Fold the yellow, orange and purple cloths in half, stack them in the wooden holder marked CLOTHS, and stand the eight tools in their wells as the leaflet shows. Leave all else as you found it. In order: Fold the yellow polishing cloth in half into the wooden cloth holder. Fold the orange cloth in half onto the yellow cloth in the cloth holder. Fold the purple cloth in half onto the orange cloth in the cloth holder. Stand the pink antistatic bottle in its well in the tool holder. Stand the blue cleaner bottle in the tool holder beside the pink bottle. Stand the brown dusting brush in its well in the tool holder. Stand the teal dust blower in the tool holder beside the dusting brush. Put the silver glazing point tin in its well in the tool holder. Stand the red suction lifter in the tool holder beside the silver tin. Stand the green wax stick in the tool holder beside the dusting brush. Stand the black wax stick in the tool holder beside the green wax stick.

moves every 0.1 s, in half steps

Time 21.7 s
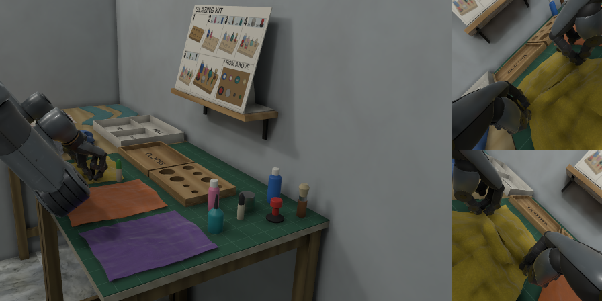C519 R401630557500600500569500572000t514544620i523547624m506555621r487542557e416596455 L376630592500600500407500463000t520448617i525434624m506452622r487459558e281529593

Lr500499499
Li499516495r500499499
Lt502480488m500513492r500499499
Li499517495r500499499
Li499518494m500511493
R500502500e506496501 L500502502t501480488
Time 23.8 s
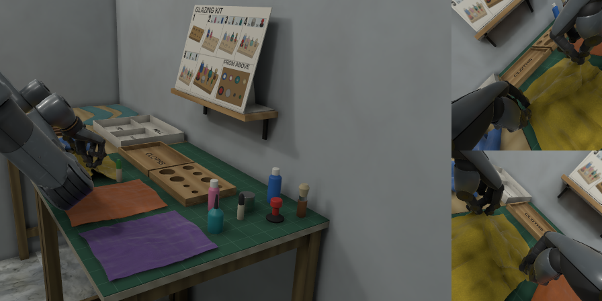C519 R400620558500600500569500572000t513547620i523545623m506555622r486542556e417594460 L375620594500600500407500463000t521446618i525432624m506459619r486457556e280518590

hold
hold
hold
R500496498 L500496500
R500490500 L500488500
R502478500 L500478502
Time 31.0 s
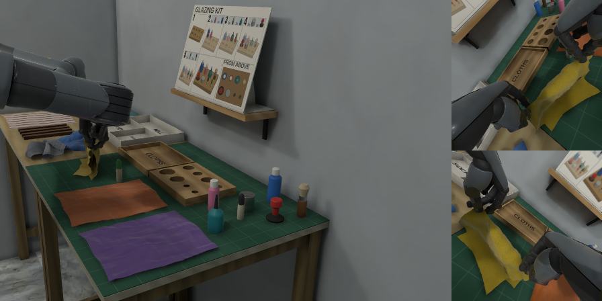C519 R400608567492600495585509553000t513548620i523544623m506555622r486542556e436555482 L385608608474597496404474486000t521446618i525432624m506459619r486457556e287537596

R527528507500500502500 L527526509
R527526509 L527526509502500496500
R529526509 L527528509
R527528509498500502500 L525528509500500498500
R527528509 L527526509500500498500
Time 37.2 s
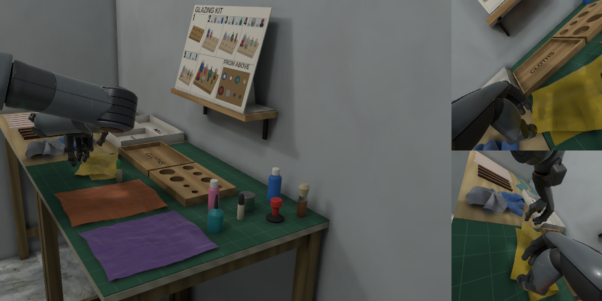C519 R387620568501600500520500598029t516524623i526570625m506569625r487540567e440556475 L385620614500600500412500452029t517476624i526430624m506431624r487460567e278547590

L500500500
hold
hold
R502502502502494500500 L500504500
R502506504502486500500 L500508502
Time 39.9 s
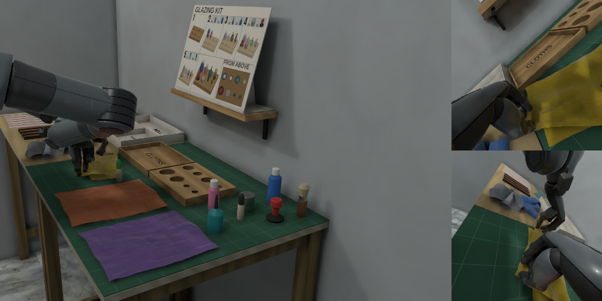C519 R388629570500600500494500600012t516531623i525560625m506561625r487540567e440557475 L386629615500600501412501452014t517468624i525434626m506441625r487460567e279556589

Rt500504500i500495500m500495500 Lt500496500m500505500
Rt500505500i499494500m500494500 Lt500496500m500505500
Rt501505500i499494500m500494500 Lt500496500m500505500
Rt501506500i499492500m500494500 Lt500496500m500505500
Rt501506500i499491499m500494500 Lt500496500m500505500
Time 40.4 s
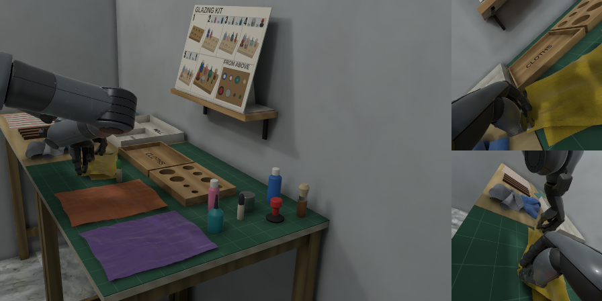C519 R388629570500600500494500600001t516536624i524556626m506552625r487540567e440556475 L386629615500600501412501452005t517462624i525433625m506448625r487460567e279556589

Rt500506500m500495500 Lt500496500m500505500
Rt500507499 Lt500495500
Rt500508499 Lt500495500i500501500
Rt501510496i500497499m500495497r500500499 Lt500494500
Rt504524490i499489496m500488493r500500497 Lt501491497i500505499m500505497r500500499
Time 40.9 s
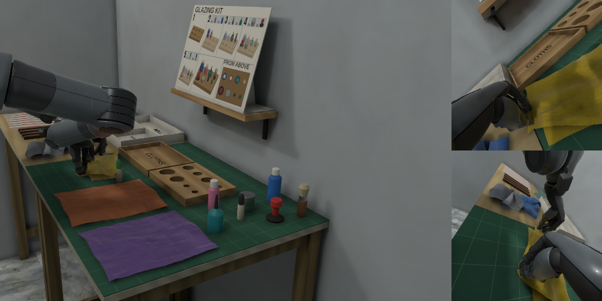C519 R388629570500600500494500600000t516541624i524550625m506548625r487540567e440556475 L386629615500600501412500452000t517459625i525433625m506452625r487460567e279556589

Rt506536480i498481491m500483488 Lt503476489i499514496m500512493r500500497
Rt507539478i498479490m500481488r500500497 Lt505464479i498520493m500518488
Rm500483488r500500497 Lt505465478i499518493m500518488r500500497
Rr500500497 Lt504471482m500512491r500500497
Rt507536479r500500497 Lt505473483m500509494r500500497
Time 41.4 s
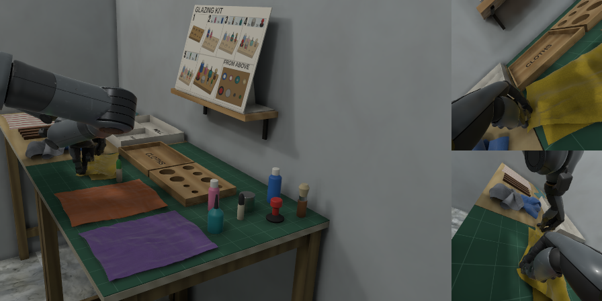C519 R388630570500600500494500600000t516545623i524551625m506545624r487540562e440557475 L386629615500600501412500452000t517447620i525440623m506461620r487460563e279556589

Rr500500497 Lr500500497
Lr500500497
Rr500501497
Lr500499497
hold
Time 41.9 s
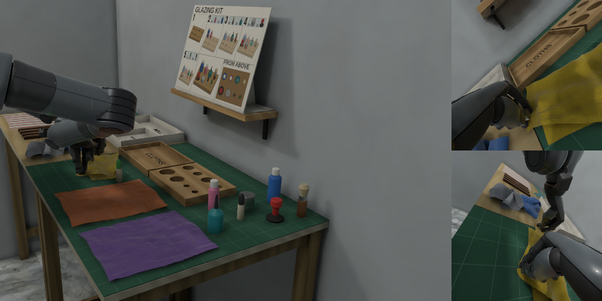C519 R388630570500600500494500600000t516545623i524551625m506545624r487541558e440557475 L386629615500600501412500452000t517447620i525440623m506461620r487459559e279556589

Rr500501499
Lr500499499
Rr500502499 Lr500499499
Lr500499499
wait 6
R500496500 L500498500
R500492500 L500494500
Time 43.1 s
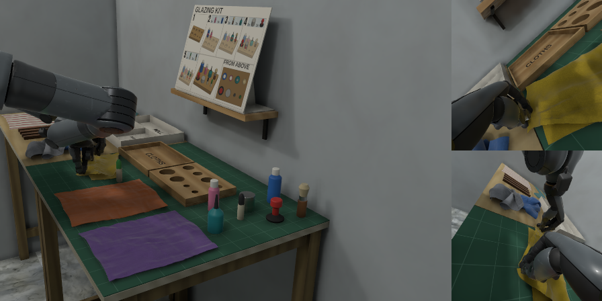C519 R388629570500600500494500600000t516545623i524551625m506545624r486543556e440556475 L386629615500600500412500452000t517447620i525440624m506461620r486458556e279556589

R500488500i498478489 L502488500
R500486500e504484504 L502484500
R500484500 L500482500
R500484500 L500484500
R500486500 L500486498t505477485i499515494m500504495r500499499
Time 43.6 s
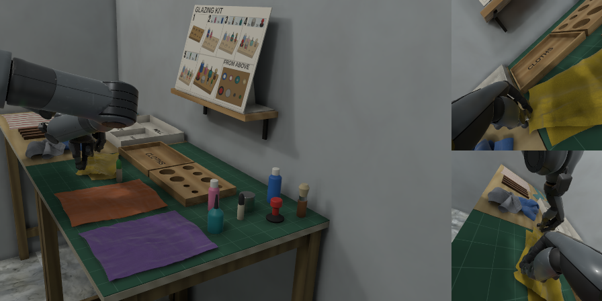C519 R388625570500600500494500600000t516545623i524551625m506545624r486543556e441553476 L386625615500600500412500452000t517447620i525440624m506461620r486458556e278553589

R500490500t501498501i500501500m500506501r500498504 L500488500t503484489i499510496m500500497r500499498
Rr500498506 Lt501491494i499506498m500497499r500499498
Rr500498507 Lt500499498i500502500m500494502r500499498
Rt500504498i500497498m500500499r500499505 Lt499507502i500499501m500491504r500499498
Rt500505498i500496498r500501500 Lt499509502i500498501m500491505r500500501
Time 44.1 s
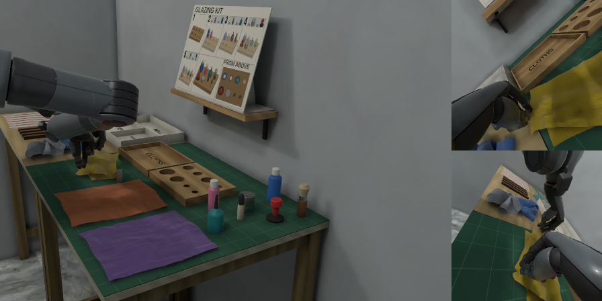C519 R388624571500600500494500600000t516543623i524553625m506550624r487541564e441552476 L386624615500600500412500452000t518448619i525437625m506457619r486457554e278552590

Rt500504498r500501498 Lr500501503
Rt500502499i500497499m500499500 Lr500501505
Lr500502505
Ri500498499m500500501 Lt498518503i500502500m500485503r500501506
Rt500494500i501506501m500508501r500499501 L500500498500502500500t498523503i500497500m500483502r500501505
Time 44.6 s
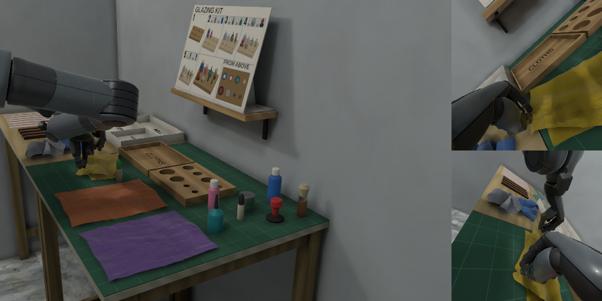C519 R388624571500600500494500600000t516542623i524553625m506550625r487542561e441552476 L386624615500600500412500452001t518459621i525437625m506446623r487459561e278552590

R500498502t500479502i502517502m500519502r500499503 L502498498500504500500t498526502i501491500m500480502r500500506
R501498506t500471501i502526501m500530501r500499505 L502496498500508498500t499521501i501486500m500479501r500501505
R501498508502502500500t500473500i502525499m500522500 L502496500500512498500t500519500i502483500m500479501
R501498510502504500500m500516499 L502496498500516500500
R503498512502504500500m500507499 L504494498500518500500t500508500
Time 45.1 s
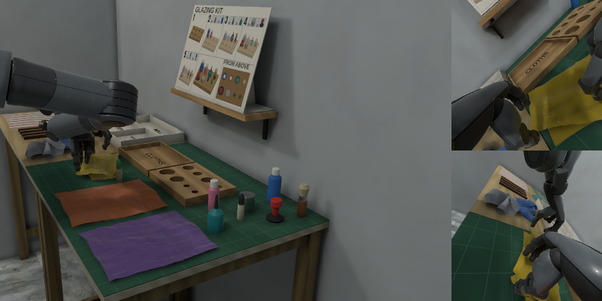C519 R388624573500600501495499600054t516511624i527582625m506581625r487540566e441553476 L387623614500600501408501462054t517489623i527418625m506418624r487460567e279549591

R503498512502504500500 L504494496500520500500t500503501
R503498512502504500500t501500500 L506494499500522500500
R501498510502504500500 L506494497500522498500t500499501
R501498510502504498500 L504496496500522498500
R501500508 L504498496498522500500
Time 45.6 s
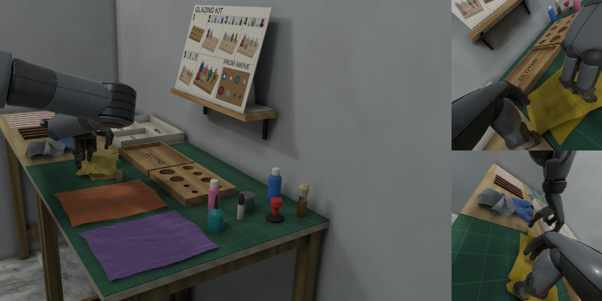C519 R388623576500600503499497600056t517511624i527583625m506583625r487540566e439554478 L388622614501600501402501481056t517490624i527417625m506417624r487460567e281543593

R501500508502502500500 L504496498498522500500
R503500506 L504496496500522498500
R503502506502502500500 L504500496500522498500
R502504504502504500500 L504500496500522500500
R500506504 L504500498500522500500
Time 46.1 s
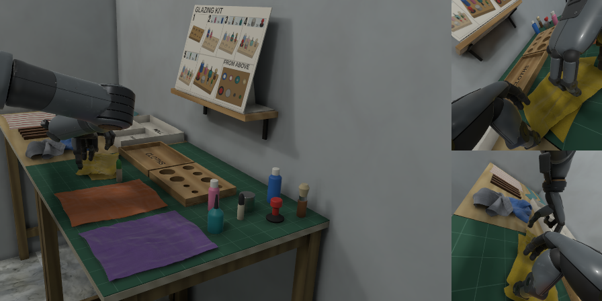C519 R389624578500600504501496600056t517511624i527583625m506583625r487540566e439555478 L389622613502600500400502502056t517490624i527417625m506417624r487460567e284540594

R500508504 L504500498500522498500
R500510504 L504500496498522498500
R500510502 L504498496498522500500
R502510500500502500500 L504498496500522500500
R502512500 L504500496500522498500
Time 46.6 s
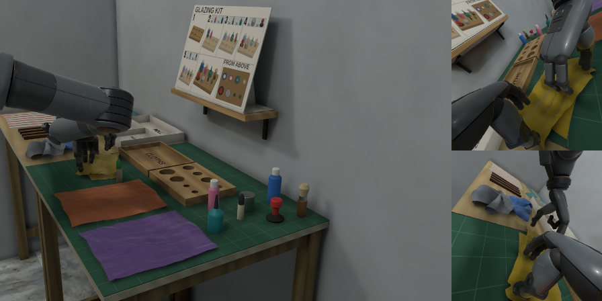C519 R389627578500600504502496600056t517511624i527583625m506583625r487540566e438557479 L391622612504600499403504523056t517490624i527417625m506417624r487460567e286542596

R500514500 L504502496500520498500e510512503
R498512500 L506502497500516500500
R500508500 L506502497500514500500
R500506500 L502502496498510500500
R500504500 L502500498500506500500
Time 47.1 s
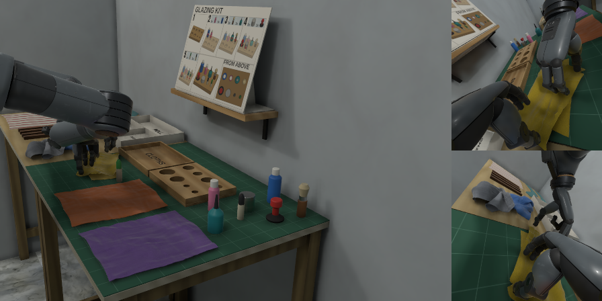C519 R389629578500600504502496600056t517511624i527583625m506583625r487540566e437559479 L392622611504600498407505536056t517490624i527417625m506417624r487460567e289546596

hold
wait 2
Rt500506500i499495500m500494500
Rt500511500i499489500m500488500
Rt500512500i499488500m500488500
Rt500512500i499488500m500489500
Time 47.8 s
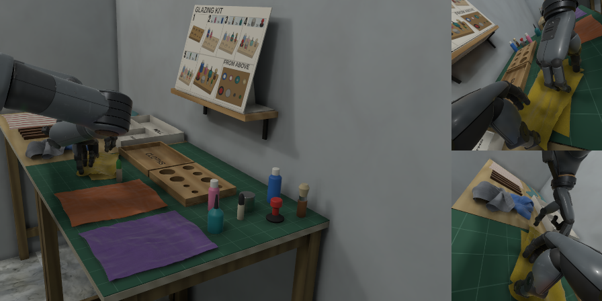C519 R389629578500600504502496600042t516515624i526574625m506573625r487540566e437559479 L392622611504600499407504536056t517490624i527417625m506417624r487460567e289546596

Rt500497500i499494500
Rt501506499i500497499m500496499
Rt502523495i499490497m500490496r500500498
Rt503538489i499483495m500484493r500500497
Rt504539485i499482494m500483492
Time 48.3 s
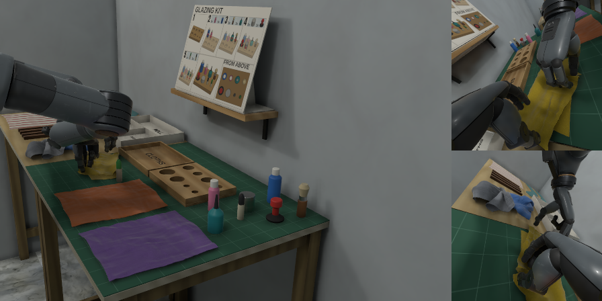C519 R389630578500600504502496600008t518535620i525560622m506560621r487541565e437559479 L392622611504600499407504536056t517490624i527417625m506417624r487460567e289546596

Rt502521491i499488496m500489496r500500497
Rt501508497i499492498m500494499r500500497
Rt500502500i500495500m500497501
Rt500498502i500497501m500498502r500500497
Rt499496502
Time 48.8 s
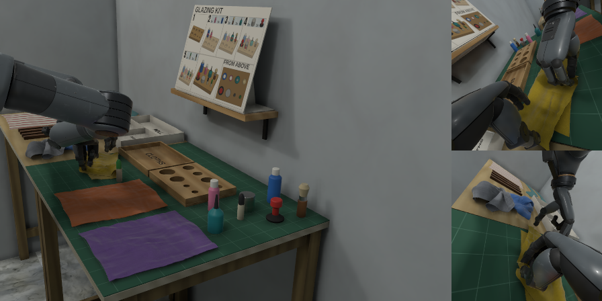C519 R389629578500600504502496600000t518540620i524557623m506556622r487541561e437559479 L392622611504600499407504536056t517490624i527417625m506417624r487460567e289546596

Rt499496502r500501497
Ri500499501m500499501
Rt500497502i500500501m500500501r500501499
Rt500497501r500500501
Rr500500503
Rm500499500r500499504
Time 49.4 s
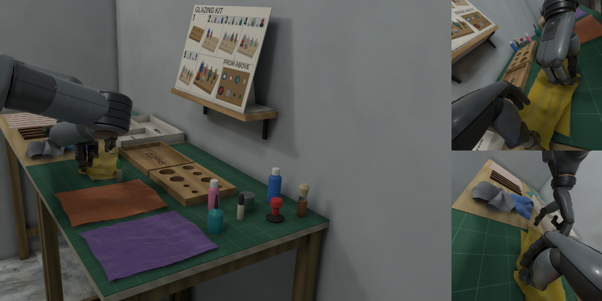C519 R389629578500600504502496600004t517534623i524555624m506554624r487541560e437559479 L392622611504600499407504536056t517490624i527417625m506417624r487460567e289546596

hold
Rt501510497i500495498m500495498
Rt502523491i499488495m500489494
Rt504534484i499482492m500484491r500501498
Rt504532483m500485491r500500497
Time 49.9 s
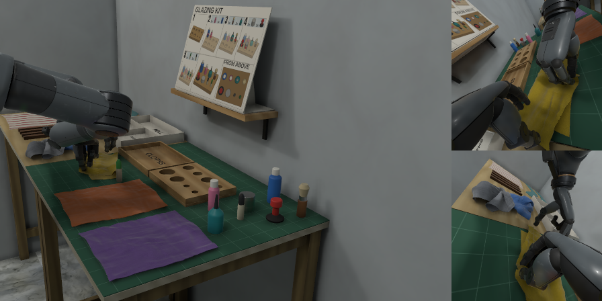C519 R389629578500600504502496600000t517538622i524553624m506551623r487541561e437559479 L392622611504600499407504536056t517490624i527417625m506417624r487460567e289546596

Rt505532483r500500497
R500502500t505533483i498481491m500484491r500501497
Rr500501498
Rr500501498
Rt506533483i498480491m500483491r500501499
Rr500501499
Rm500483490 L500502500
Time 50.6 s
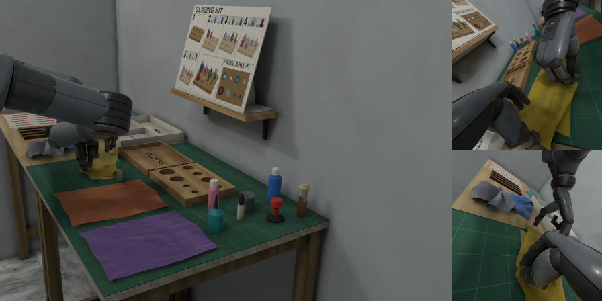C519 R389629578500600504502496600000t516538622i524553624m506550624r486543557e437559479 L392622611504600499407504536056t517490624i527417625m506417624r487460567e289546596

R498500500t506535482i498479491m500483490 L500504500
R498498500 L500508500
R498494500i498479490 L500512502
R500492502t507536481m500482489 L500514502
R502490502i498479489 L500512500
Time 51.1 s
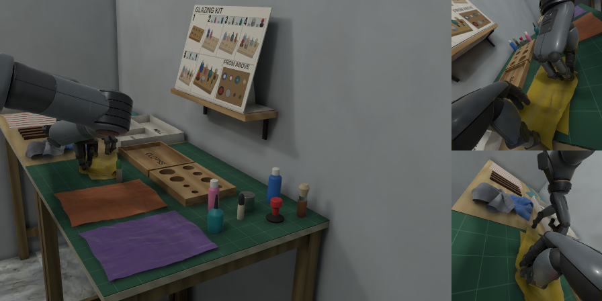C519 R389628579500600504502496600000t515538622i524552625m506549624r486543557e437559479 L392625612504600499407504536056t517490624i527417625m506417624r487460567e289548596

R502490502 L500512500
R500490502i498479490 L500514500
R500490502e502488504 L500514500
R500490502 L500514500
R500492502t507537481 L500510500
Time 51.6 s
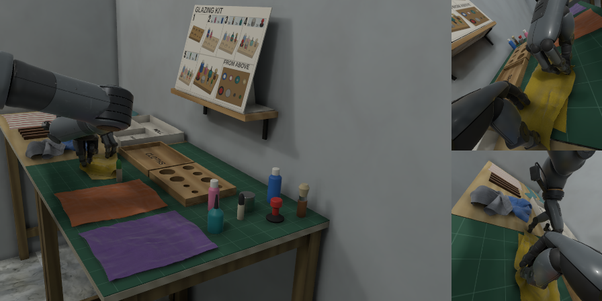C519 R389625579500600504502496600000t515538622i524552625m506549624r486543557e437556480 L392629612504600499407504536056t517490624i527417625m506417624r487460567e290550596

R500492500 L500506498
L500504498
R500498500i498478489
hold
Rt507537480m500481488
Li500501500m500501501
Lt500494500i499506500m500506500
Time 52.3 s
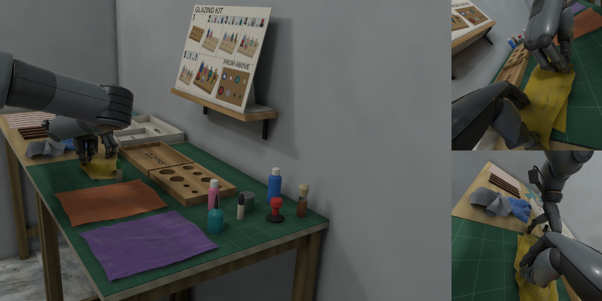C519 R389624579500600504502496600000t515538623i524552625m506549624r486543557e437556480 L392629612504600499407504536056t516490624i527417625m506417625r487460567e290550596

Lt500488500i499512500m500512500
Li499512500m500512500
Lt501489500m500511500
Lt501491500i499506500m500505500
Lt501491499i500505499m500504499r500500499
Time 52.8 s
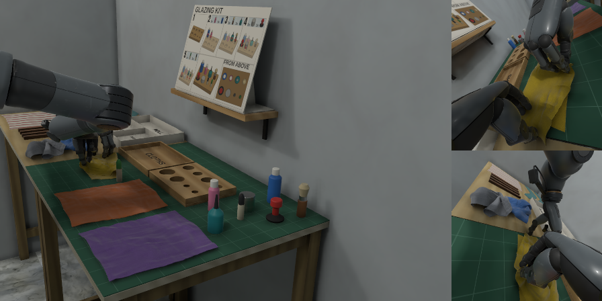C519 R389624579500600504502496600000t515538623i524552625m506549624r486543557e437556480 L392629612504600499407504536033t516481624i525431625m506432625r487460567e290550596

Lt503474493i499514496m500511496r500500497
Lt504463487i498519494m500517493
Lt504468489i499514496m500514495r500500497
Lt499513504i501490503m500492503r500500502
R500500500
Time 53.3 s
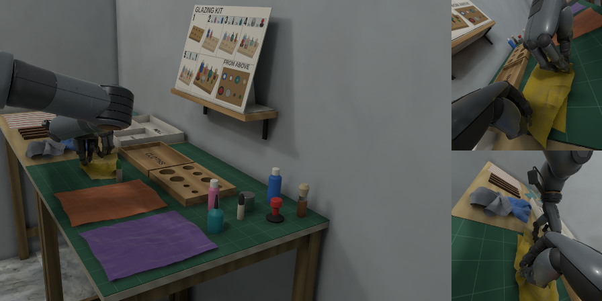C519 R389625579500600504502496600000t515538623i524552625m506549624r486543557e437556480 L392630612504600499407504536003t518460620i525441623m506441622r487460565e290551596

hold
Lt499509502i501493502
Lt499506501i500495501
L500500500
Lt499497501i500504500m500503501
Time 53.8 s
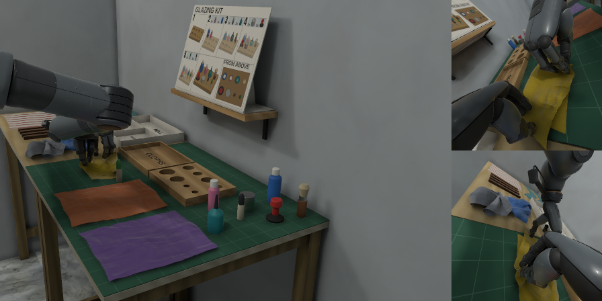C519 R389625579500600504502496600000t515538623i524552625m506549624r486543557e437556480 L392629611504600499407504536024t517473623i526431625m506433624r487460566e290550596

Li499506500m500504501
Li499507499m500505500
Lt500494500i499507500m500506500
Lt500494500i499506500m500506500
Lt500493499i500505500m500505500
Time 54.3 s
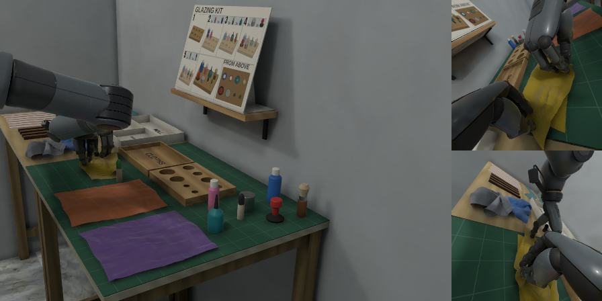C519 R389625579500600504502496600000t515538623i524552625m506549624r486543557e437556480 L392629612504600499407504536010t516468625i525441625m506441625r487460566e290550596

Lt500492499i499507499m500506499
Lt500492499i499506499m500506499
Li499506500m500505500
Lt501494499i500505500m500504500
Lt501494499i500505499m500505500
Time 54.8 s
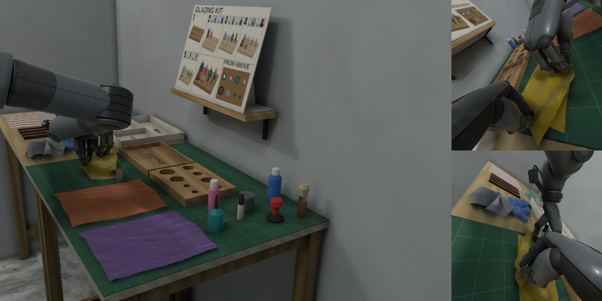C519 R389625579500600504502496600000t515538623i524552625m506549624r486543557e437556480 L392629612504600499407504536000t516460624i524448625m506448625r487460566e290550596

Lt500494500i500505499m500505500
hold
Lt501492498i500502499m500503498
Lt503478491i499512495m500511493r500500498
Lt505465482i498519491m500518489r500500497
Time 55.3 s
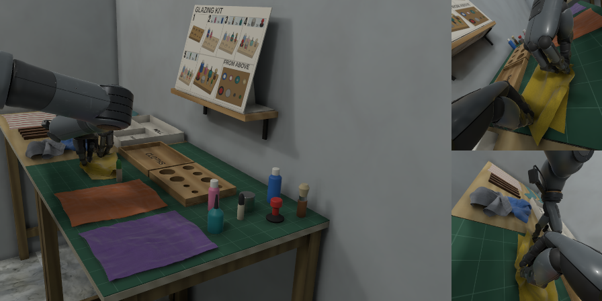C519 R389625579500600504502496600000t515538623i524552625m506549624r486543557e437556480 L392629612504600499407504536000t516456624i524449625m506451624r487460566e290550596

Lt507460477i498523489m500521487
Lr500500497
Lt507463478m500517489r500500497
hold
Lr500500497
L500500500
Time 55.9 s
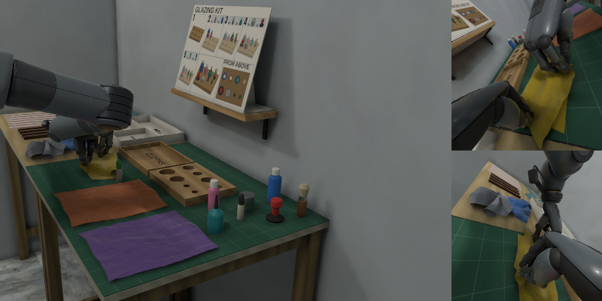C519 R389625579500600504502496600000t515538623i524552625m506549624r486543557e437556480 L392629611504600499407504536000t516455623i524450625m506454624r487460561e290550596

L500496500r500499497
L500490500
L500486500r500499498
L500486500r500499498
L500486500
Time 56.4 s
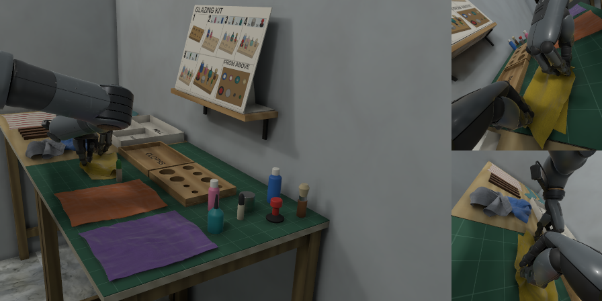C519 R389625580500600504502496600000t515538623i524552625m506549624r486543557e437556480 L392627612504600499407504536000t516455623i524449625m506454623r487458557e290549596

L500490500r500499499
hold
hold
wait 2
R502496500 L502498500
R504494500 L502494500500498500500
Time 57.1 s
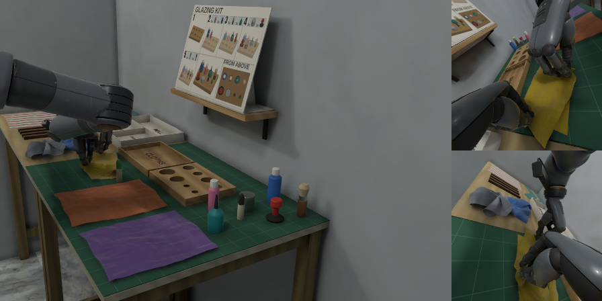C519 R389624580500600504502496600000t515538623i524552625m506549624r486543557e437556480 L392625612504600499407504536000t516455623i524449625m506454623r486457556e290548596

R508490499 L504492500500496500500
R512484499 L504490500500496500500
R516476500500502500500 L506484499500494500500
R520472500 L506480499500492500500
R524466499498502500500 L508476501500490502500
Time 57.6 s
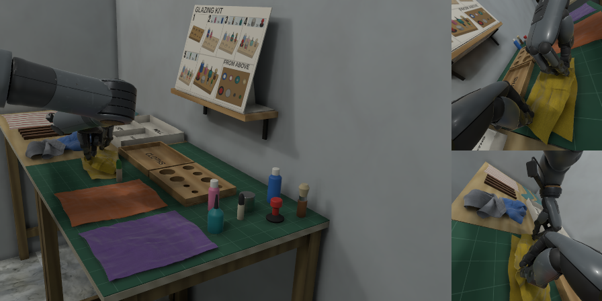C519 R393618580500600504503496600000t515538623i524552625m506549624r486543557e440553479 L394621612504600499405504530000t516455623i524449625m506454623r486457556e289546596

R526464499498502500500 L508472501500488502500
R526462501 L508470499500488500500
R528460501500502500500 L508470499500488500500
R526460499500504500500e513466489 L508468499500488500500
R528460499 L508466499500488500500
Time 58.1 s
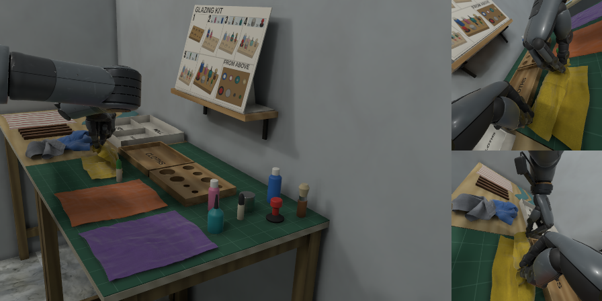C519 R401608580500600504506496600000t515538623i524552625m506549624r486543557e443545476 L396613612503600499402503519000t516455623i524449625m506454623r486457556e289541597

R528460501500504500500 L508464499500490500500
R528460501500504500500 L508464499500488498500
R530460501500504500500 L508464499500488498500
R530458501500504500500 L506464499500488500500
R530458501500506500500 L506460499500488500500
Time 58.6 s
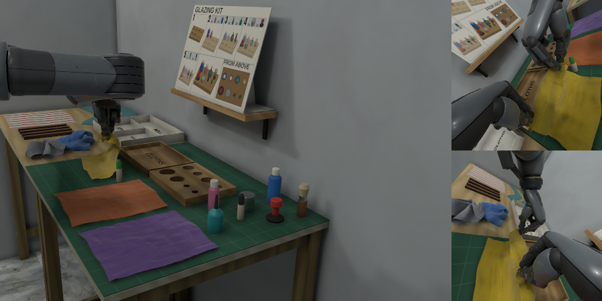C519 R409597580500600504509496599000t515538623i524552625m506549624r486543557e446538473 L398603611504600499400504508000t516455623i524449625m506454623r486457556e287536596

R528460501500506500500 L506460499500488498500
R524460501500504498500 L506458499500488498500
R522458500500504498500 L504458498500490500500
R520458500502504500500e503472490 L504458498500490500500
R518456500502504500500 L504456498500490498500
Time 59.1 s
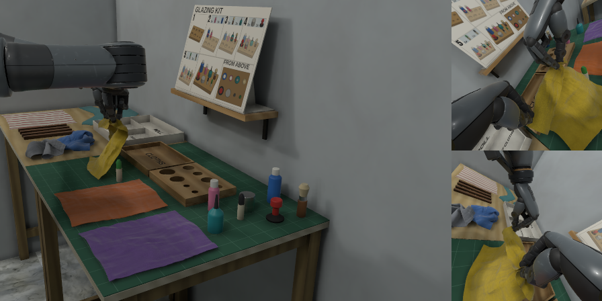C519 R415585581500600505514495599000t515538623i524552625m506550624r486543557e447531471 L399592611505600500400505498000t516455623i524449625m506454623r486457556e286529596

R516454500500504500500 L502456496500492498500
R514456500500504500500 L500456498500492498500
R514454500502504498500 L502454498500492498500
R512454499502504498500 L502454498500492498500
R510452499502504500500 L500454498500492498500
